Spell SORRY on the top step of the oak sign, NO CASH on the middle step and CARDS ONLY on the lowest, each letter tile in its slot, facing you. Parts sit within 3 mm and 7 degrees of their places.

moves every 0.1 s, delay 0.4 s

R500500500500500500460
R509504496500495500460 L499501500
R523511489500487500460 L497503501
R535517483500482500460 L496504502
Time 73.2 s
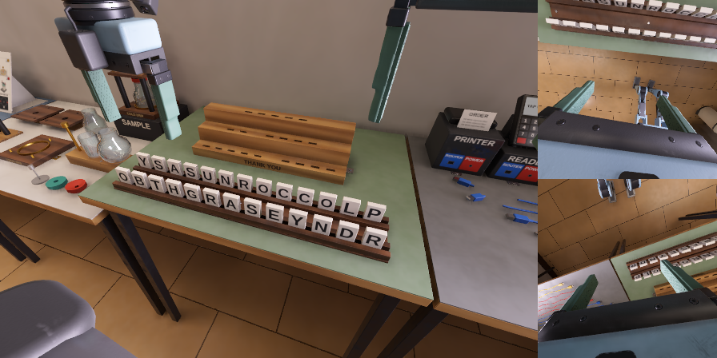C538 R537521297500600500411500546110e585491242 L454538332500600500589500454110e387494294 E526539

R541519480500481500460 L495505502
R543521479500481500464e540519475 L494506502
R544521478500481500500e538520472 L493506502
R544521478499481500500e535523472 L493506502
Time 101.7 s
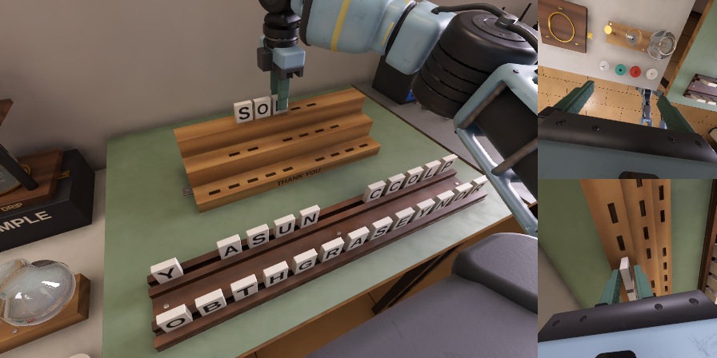C546 R506565381499600500538501408024e559525326 L383543258500600500592500539110e373499183 E476546

R550502480
R549504479
R549508480
R549510480
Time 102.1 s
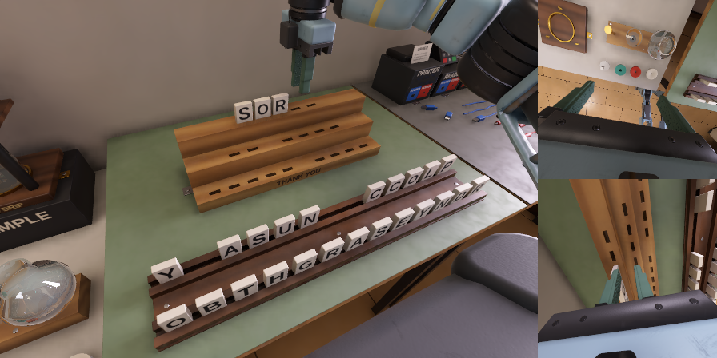C546 R522557374500600501538501408024e581523323 L383543258500600500592500539110e373499183 E476546

R549511481e544508476
R549512481
R548512481
R548514481
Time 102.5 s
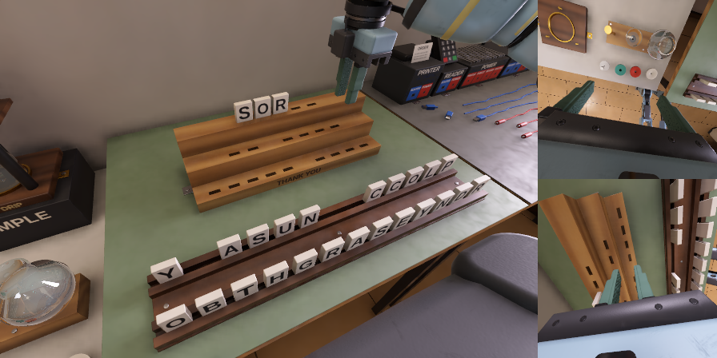C546 R544559365499600501538501408024e603527315 L383542258500600500592500539110e373499183 E476546

R548515481
R548516481
R547516481
R547517481
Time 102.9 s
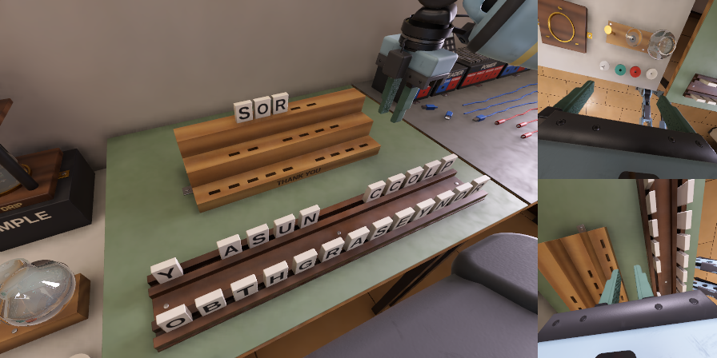C546 R565565356499600501538501408024e620532302 L383543258500600500592500539110e373499183 E476546

R546519482
R545521482
R539522485
R531521487
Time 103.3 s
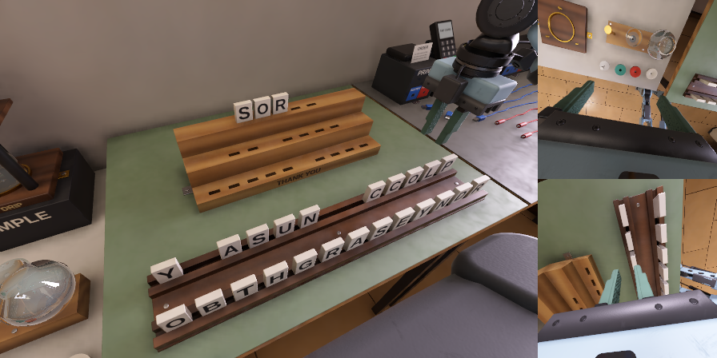C546 R586572347499600501538501408024e633538286 L383543258500600500592500539110e373499183 E476546

R521518492
R512515496
R505508498
hold
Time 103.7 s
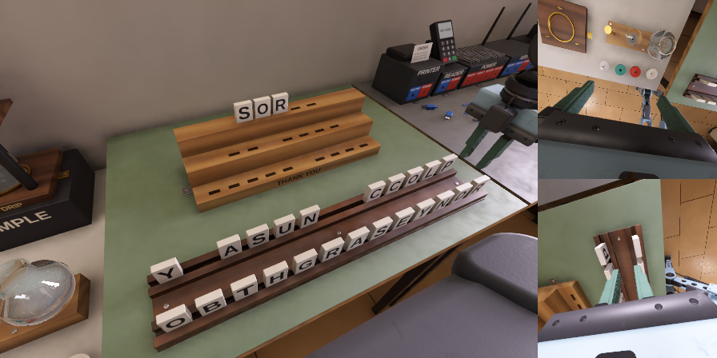C546 R604581340499600501538501408024e640542271 L383543258500600500592500539110e373499183 E476546

R500500500
hold
R500502500
R499511499
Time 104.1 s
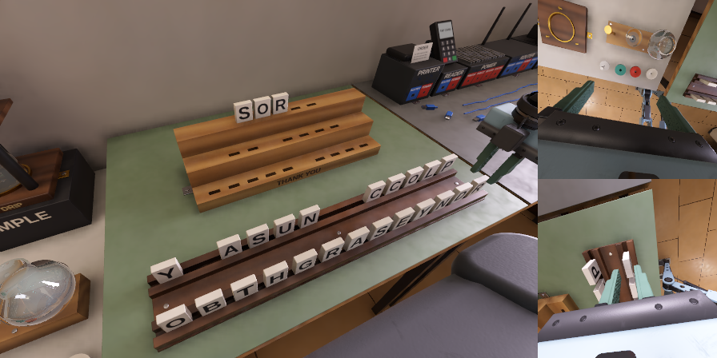C546 R609586338499600500538501408024e641542268 L383543258500600500592500539110e373499183 E476546

R499520499
R500520499
R500514500500500500476
R500507500
R500503500
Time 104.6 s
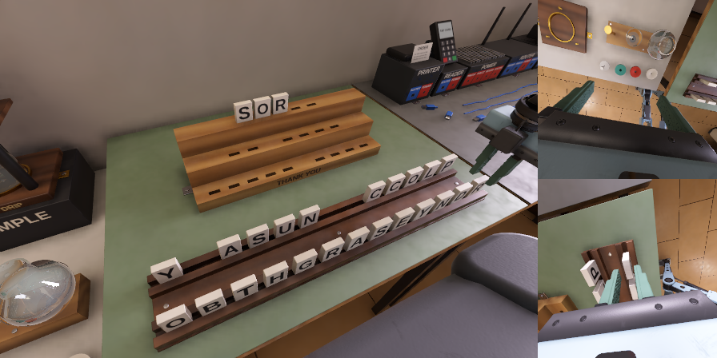C546 R608590338499600500538501408024e641542268 L383543258500600500592500539110e373499183 E476546

R500501500
hold
hold
hold
